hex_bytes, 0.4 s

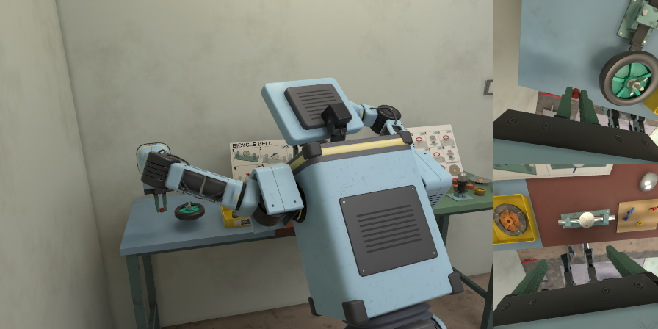R 239 421 1372, 0 100 0, 95 0 32, 110. L -355 558 1274, 0 100 2, 97 0 25, 15. Base. Camera 669, -1 29 96, 100 4 0

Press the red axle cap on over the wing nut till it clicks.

80080080080080080000092FB866B67FA7F370DEEE800800800
